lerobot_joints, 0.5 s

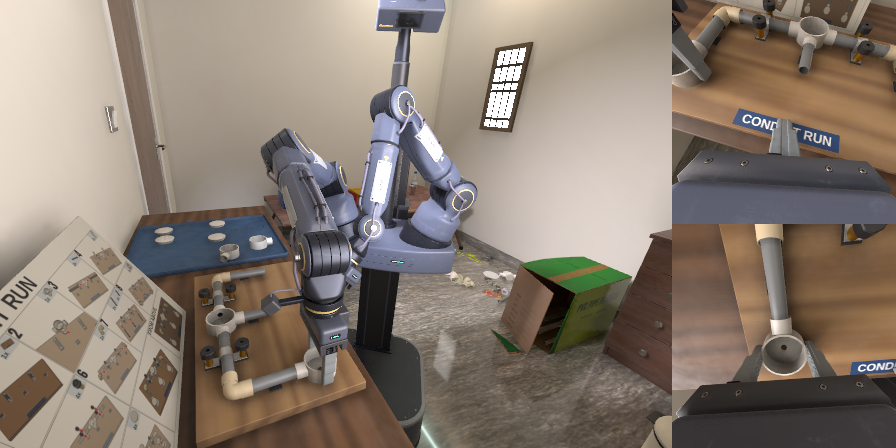R joints -5 68 21 55 -42 70 -93, 620 -65 38, 0 -1 -100, -80 -59 0, 59. L joints -64 63 -33 114 -26 -25 34, 443 -130 35, 51 -47 -72, -67 -74 1, 0. Torso joints 532. Base. Camera 1032 41 478, -91 -19 -36, -22 97 4
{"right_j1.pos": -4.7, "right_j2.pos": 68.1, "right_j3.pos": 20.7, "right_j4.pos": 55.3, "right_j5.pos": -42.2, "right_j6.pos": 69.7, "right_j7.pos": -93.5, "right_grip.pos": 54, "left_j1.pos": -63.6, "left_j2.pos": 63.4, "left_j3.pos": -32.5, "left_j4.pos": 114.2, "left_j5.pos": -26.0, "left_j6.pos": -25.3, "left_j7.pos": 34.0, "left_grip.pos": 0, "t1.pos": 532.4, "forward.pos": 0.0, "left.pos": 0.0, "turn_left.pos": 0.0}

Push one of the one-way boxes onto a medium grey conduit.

{"right_j1.pos": -4.7, "right_j2.pos": 68.1, "right_j3.pos": 20.8, "right_j4.pos": 55.0, "right_j5.pos": -42.1, "right_j6.pos": 70.0, "right_j7.pos": -93.7, "right_grip.pos": 67, "left_j1.pos": -62.4, "left_j2.pos": 64.6, "left_j3.pos": -31.3, "left_j4.pos": 113.8, "left_j5.pos": -27.1, "left_j6.pos": -22.9, "left_j7.pos": 34.5, "left_grip.pos": 0, "t1.pos": 531.1, "forward.pos": -0.1, "left.pos": 0.2, "turn_left.pos": 0.0}
